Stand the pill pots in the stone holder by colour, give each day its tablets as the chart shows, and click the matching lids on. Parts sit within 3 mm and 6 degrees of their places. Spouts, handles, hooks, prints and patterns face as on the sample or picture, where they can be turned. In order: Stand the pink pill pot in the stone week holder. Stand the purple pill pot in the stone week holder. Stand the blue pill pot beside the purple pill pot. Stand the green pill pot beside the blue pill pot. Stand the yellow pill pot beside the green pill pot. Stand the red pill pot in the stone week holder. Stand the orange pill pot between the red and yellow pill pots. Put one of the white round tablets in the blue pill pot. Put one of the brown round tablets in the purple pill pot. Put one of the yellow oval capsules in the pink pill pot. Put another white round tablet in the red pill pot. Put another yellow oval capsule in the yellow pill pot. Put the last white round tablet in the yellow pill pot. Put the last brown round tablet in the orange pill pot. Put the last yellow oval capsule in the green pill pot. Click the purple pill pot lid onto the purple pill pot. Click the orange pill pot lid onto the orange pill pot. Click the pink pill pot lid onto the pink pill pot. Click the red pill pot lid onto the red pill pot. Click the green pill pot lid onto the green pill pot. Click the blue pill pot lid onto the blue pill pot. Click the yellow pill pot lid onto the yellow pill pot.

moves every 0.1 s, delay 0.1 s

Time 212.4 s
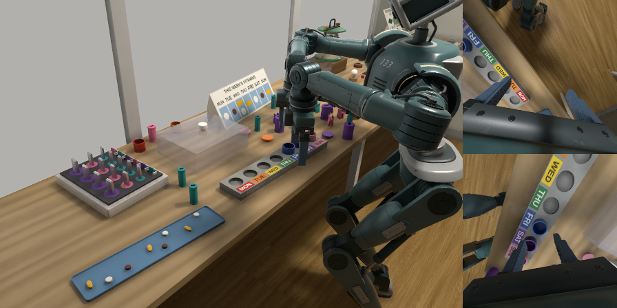C530 R550642542500600502400500503054e568587614 L544629476500600500501500400110e591579417

B504515477
B506519471
B507523465
B508527459
B509529455
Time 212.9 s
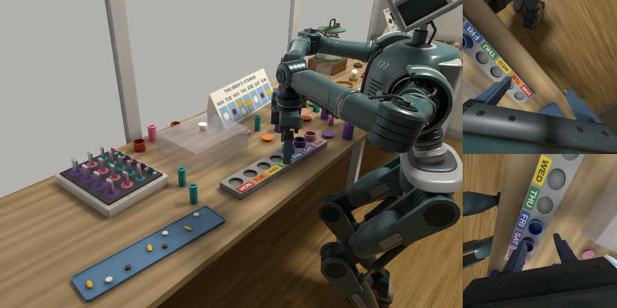C530 R547642543500600502401500513054e571587612 L535629478500600500492500400110e575579414

B511532451
B511534448
B512535445
B512537443
B513537442
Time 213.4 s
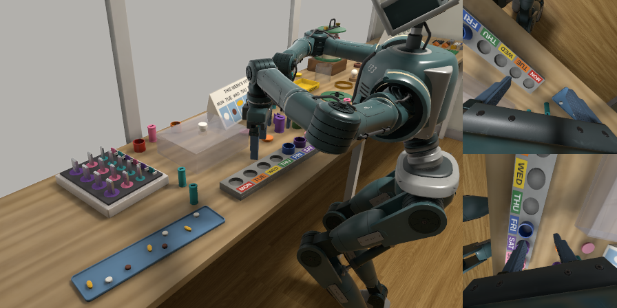C530 R540642545501600502405500531054e577587609 L516629484501600500473500404110e544579414

B513538441
B513537442
B512536444
B511535446
B510533449
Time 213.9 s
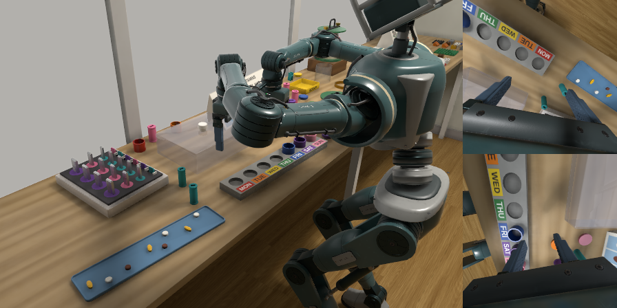C530 R533642550501600502414500551054e583587605 L496629495501600500453500412110e509579421

B510531453
B509528457
B508525461
B507521467
B505517474
